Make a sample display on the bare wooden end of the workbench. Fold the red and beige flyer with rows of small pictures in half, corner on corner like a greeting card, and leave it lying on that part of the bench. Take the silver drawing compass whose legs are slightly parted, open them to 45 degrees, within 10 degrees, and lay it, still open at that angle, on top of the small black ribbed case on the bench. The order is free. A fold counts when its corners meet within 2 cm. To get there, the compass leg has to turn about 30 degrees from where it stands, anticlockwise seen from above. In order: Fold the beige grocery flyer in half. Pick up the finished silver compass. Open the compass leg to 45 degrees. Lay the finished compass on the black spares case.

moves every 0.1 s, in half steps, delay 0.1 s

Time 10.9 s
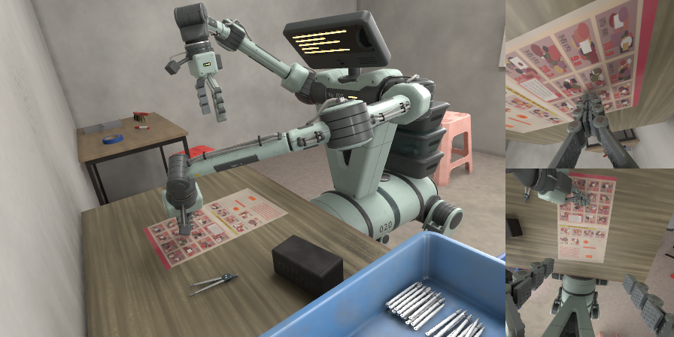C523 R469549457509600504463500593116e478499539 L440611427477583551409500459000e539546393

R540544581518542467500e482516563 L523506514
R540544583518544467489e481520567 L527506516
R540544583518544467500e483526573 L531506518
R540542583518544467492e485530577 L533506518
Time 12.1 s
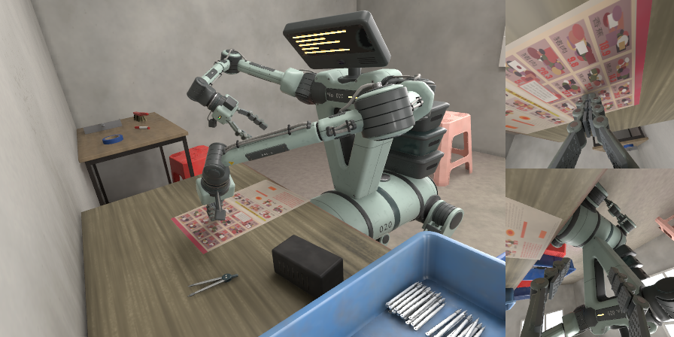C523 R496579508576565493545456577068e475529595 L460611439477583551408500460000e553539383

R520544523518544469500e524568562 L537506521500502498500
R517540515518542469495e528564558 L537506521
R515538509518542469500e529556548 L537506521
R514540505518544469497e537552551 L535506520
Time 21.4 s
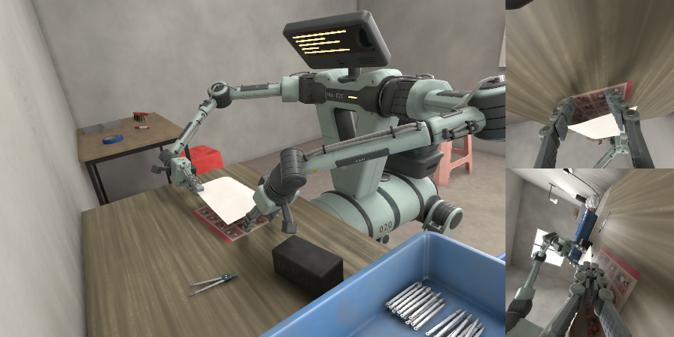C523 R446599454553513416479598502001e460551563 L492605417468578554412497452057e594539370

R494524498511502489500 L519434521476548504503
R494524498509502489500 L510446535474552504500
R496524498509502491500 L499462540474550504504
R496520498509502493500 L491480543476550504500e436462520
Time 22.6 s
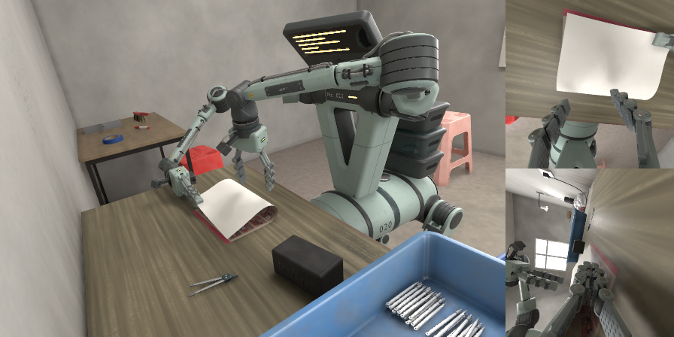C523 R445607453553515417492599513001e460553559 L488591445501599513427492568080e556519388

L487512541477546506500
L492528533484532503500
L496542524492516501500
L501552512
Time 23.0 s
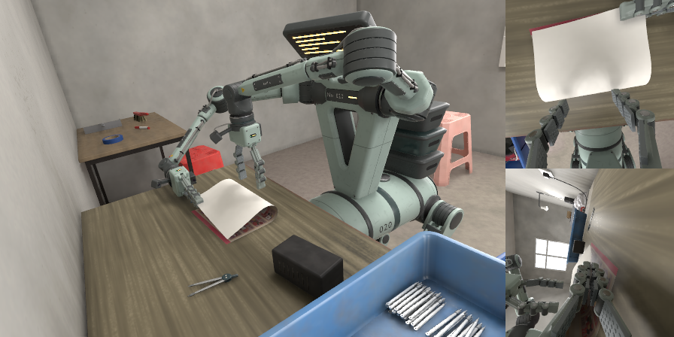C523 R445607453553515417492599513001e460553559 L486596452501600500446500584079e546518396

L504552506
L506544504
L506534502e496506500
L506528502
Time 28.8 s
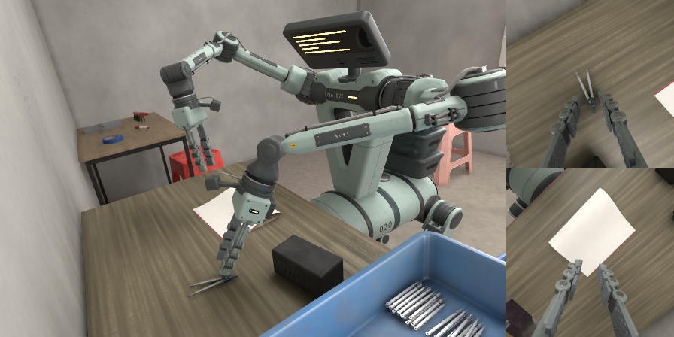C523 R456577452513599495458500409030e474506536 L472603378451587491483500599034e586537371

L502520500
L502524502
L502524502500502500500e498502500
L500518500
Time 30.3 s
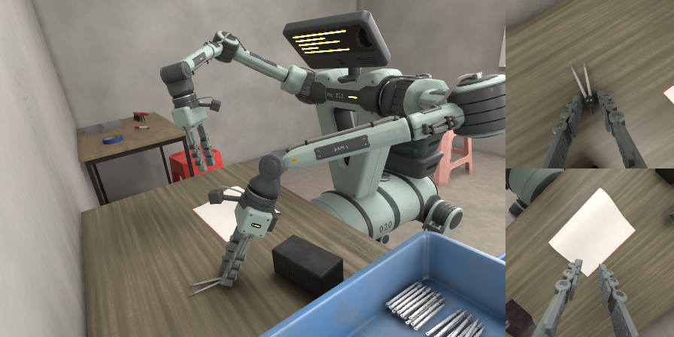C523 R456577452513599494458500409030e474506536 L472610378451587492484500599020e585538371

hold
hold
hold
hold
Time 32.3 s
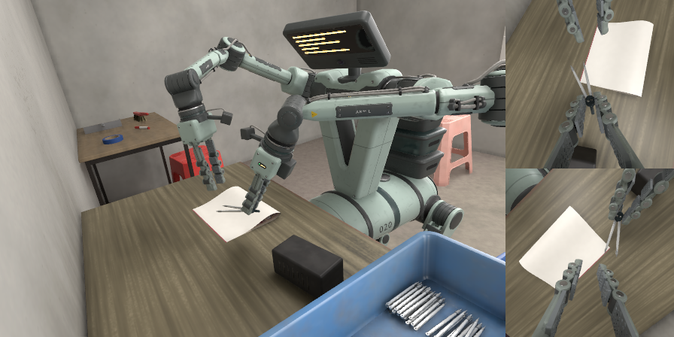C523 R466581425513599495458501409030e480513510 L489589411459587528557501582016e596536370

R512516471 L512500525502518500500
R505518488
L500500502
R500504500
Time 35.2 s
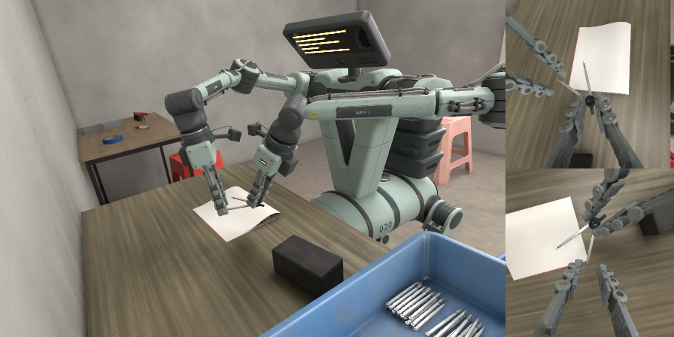C523 R468585411514599502510500400030e488527490 L491589414461586532563500577016e596537370

R477470577
R479480593
R481484593500500500500e459452601 L502500496498502500500
R481484595e469458598 L514498475498508500500
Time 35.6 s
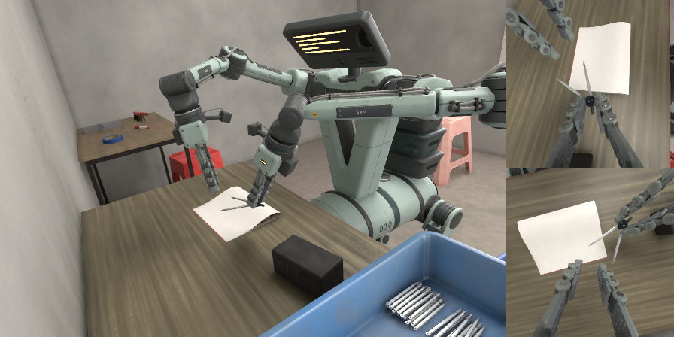C523 R463579433513599501509500400030e478515511 L491589413462587532565500576016e596537370

R483484597 L527496452500516500500
R483484593 L541496431502526498500
R481486593 L548496415500532498500
R481486595 L552496409500534500500e528510500
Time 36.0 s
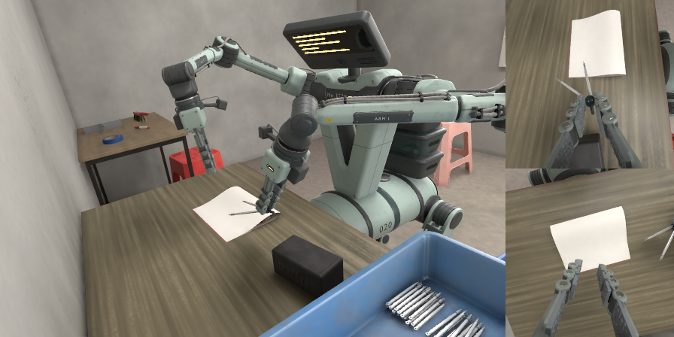C523 R459576451513599501509499400030e473509533 L499588399468586539577500564016e603541370

R483486597 L555496408498534500500e522504502
R483486597 L553496407498534500500e510502501
R481486593 L553498407498534498500
R485486577 L552500409498534498500
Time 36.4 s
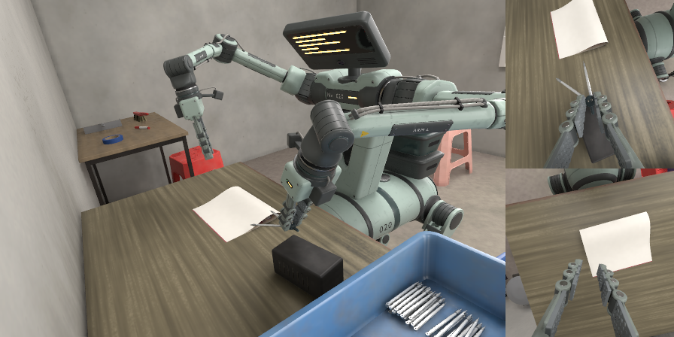C523 R455573472513599501509499400030e472507553 L511587378478586546591500542016e607542370

R490492559 L548504419498532498500
R494496534 L530516450498520498500
L509524481
L500518496
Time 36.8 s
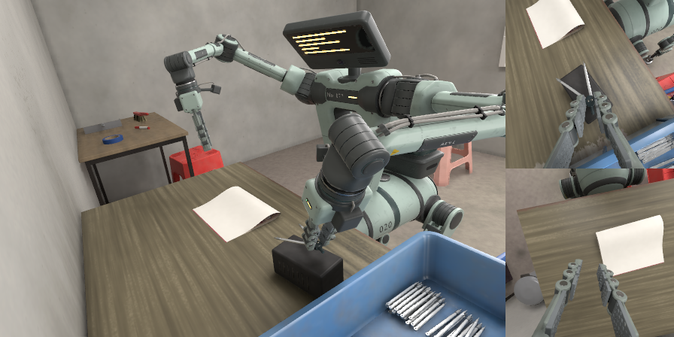C523 R454571480514599501509500400030e472508561 L518590366486587548596500528016e605543369

hold
L500500500
hold
L500502500
L500512500
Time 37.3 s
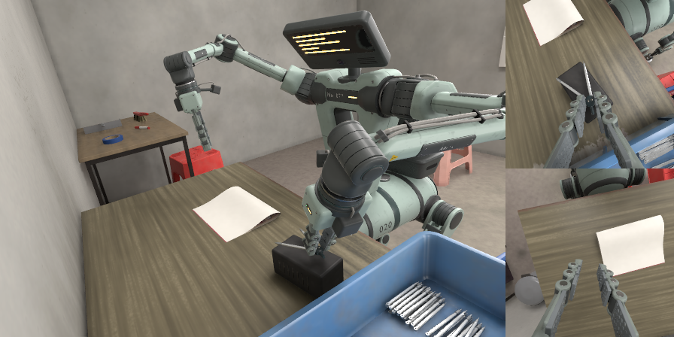C523 R454572480514599502509500400030e472508560 L518591366486587548596500528016e605544369

L500522500
L500522500
L500514500
L500506500500500502500
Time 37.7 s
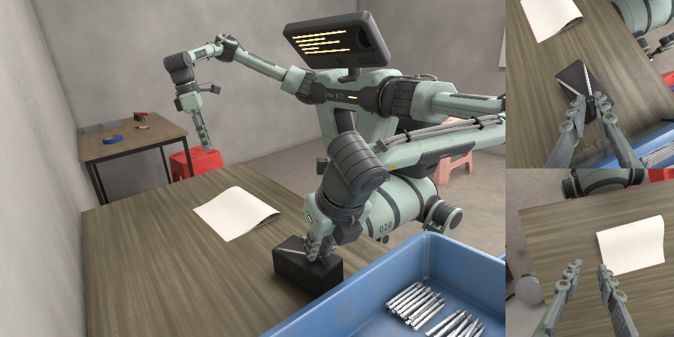C523 R454572480514599502509500400030e472508560 L518595366487587548596500528016e605545369

hold
hold
L500502500500500500516
hold
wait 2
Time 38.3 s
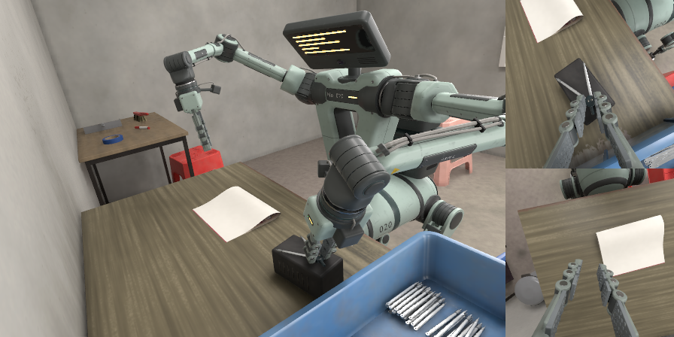C523 R454572480514599502509500400030e472508560 L518595366486587548596501528016e605545369

hold
hold
hold
hold
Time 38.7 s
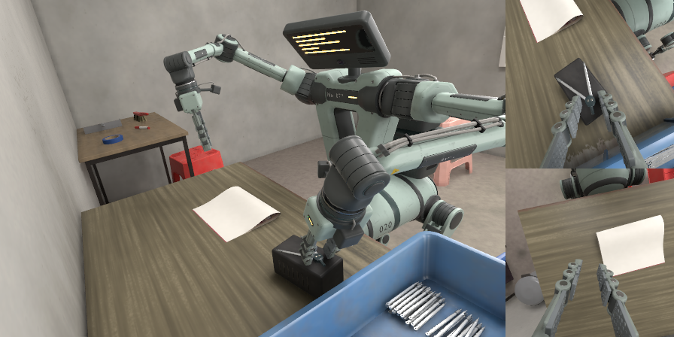C523 R454572480514599502509500400030e472508560 L518595366486587548596500528033e605545369

L500492500
L500480500
L504466506
L513456515500500500503e516484503
L530450528500500498509
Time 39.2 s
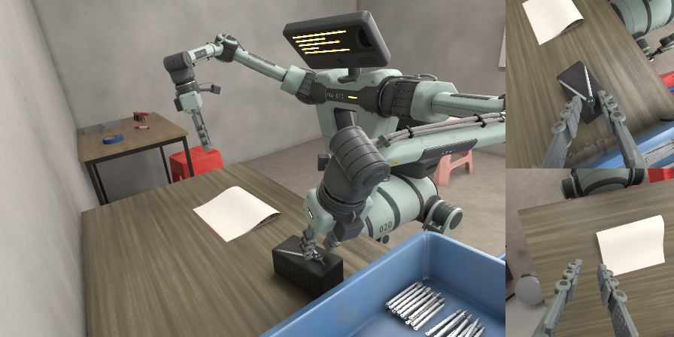C523 R454572480514599502509500400030e472508560 L518590367486587548596501528033e607543370

L549452546
L560454556500500500516
L564454561
L564454563502500500515
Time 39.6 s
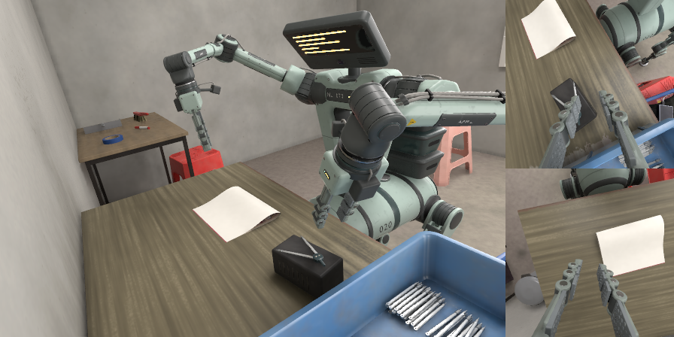C523 R454572480514599502509500400030e472508560 L529579378485587547596501528047e620544372

L564456563
L558460556502502498506
L547466545
L530476530
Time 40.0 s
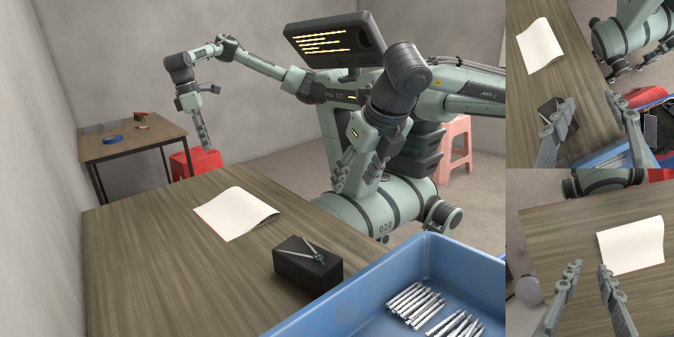C523 R454571480514599502509500400030e472508560 L543570391485587547596501528060e631547375

L513490513
hold
hold
hold
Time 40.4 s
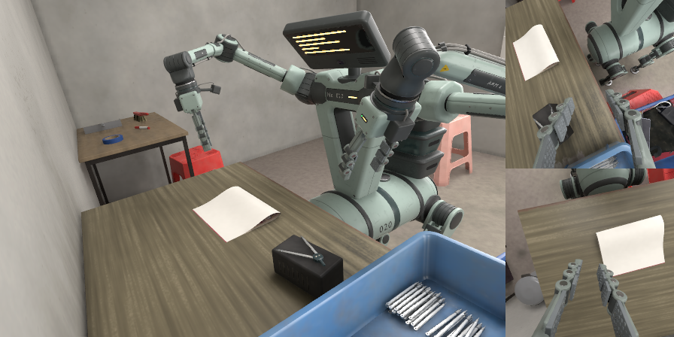C523 R454572480514599502509500400030e472508560 L546568393486587547596500528060e632548375

hold
hold
hold
hold
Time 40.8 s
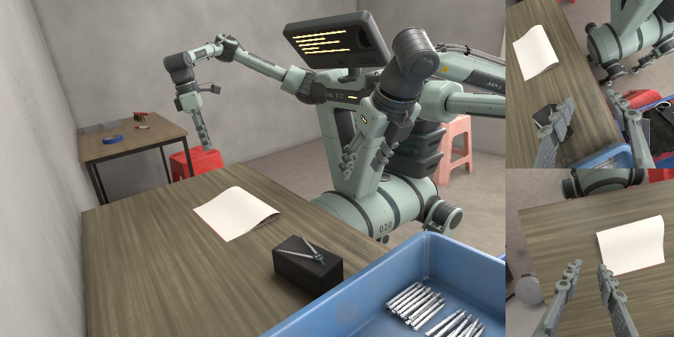C523 R454572480514599502509500400030e472508560 L546568393486587548596500528060e632548375

hold
hold
hold
hold
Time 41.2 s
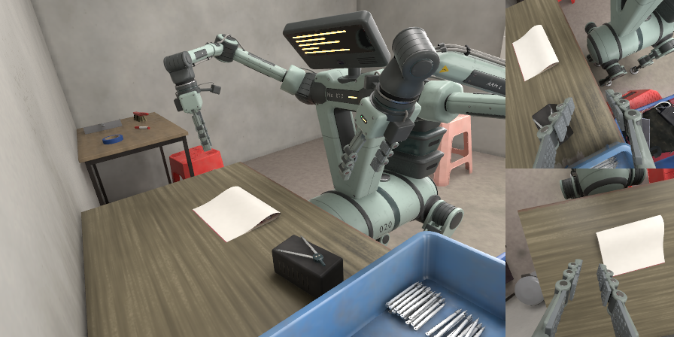C523 R454572480514599502509500400030e472508560 L546568393486587548596500528060e632548375

done
